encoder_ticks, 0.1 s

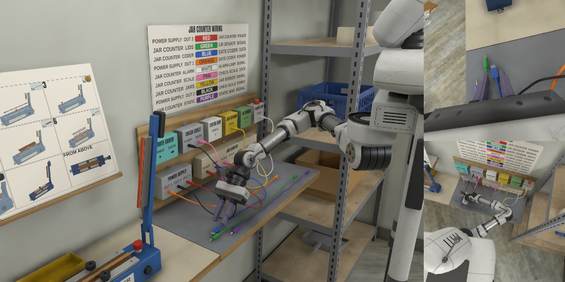R joints 58 96 -108 125 -74 30 -29, 646 171 37, 10 70 -71, 99 -14 0, 23. Torso joints 623. Base. Camera 174 1096 654, 45 -83 -32, -88 -47 -1
2704,3143,820,3471,1208,2387,1717,23,623,0,0,2048

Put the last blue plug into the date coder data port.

2679,3101,828,3432,1241,2431,1638,23,623,0,0,2048
